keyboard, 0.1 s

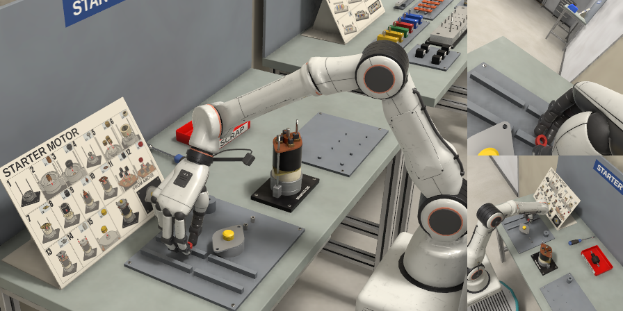R -107 1074 1393, 0 100 0, -58 0 -81, 13, tips 22 49 177, 34 84 178, 9 83 178, -14 57 89, -30 57 80. Base. Camera 1109, 0 51 86, 100 0 0

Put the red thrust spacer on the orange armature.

> x13 ring 0 0 -1 little 0 1 -1
